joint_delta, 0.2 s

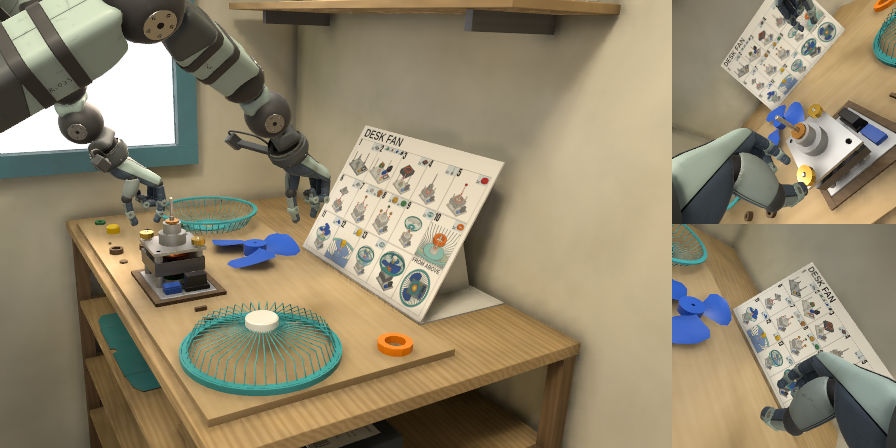R joints 127 14 37 86 28 -7 -29, 620 -95 165, 0 0 -100, 96 29 0, 17, tips 12 19 104, 13 60 106, 5 37 62, -9 34 55. L joints 143 5 41 139 48 19 34, 406 112 125, -1 0 -100, -99 -11 1, 17, tips 13 -19 104, 13 -60 105, 6 -37 62, -8 -34 55. Torso joints 701. Base. Camera 124 -1003 469, 50 81 -30, 86 -51 4

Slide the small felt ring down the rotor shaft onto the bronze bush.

R500500500500500500500499t500500500i499500500m500500500r500500499 L487493494498499513505501t500500500i500500500m499500500r500500500 B500500500
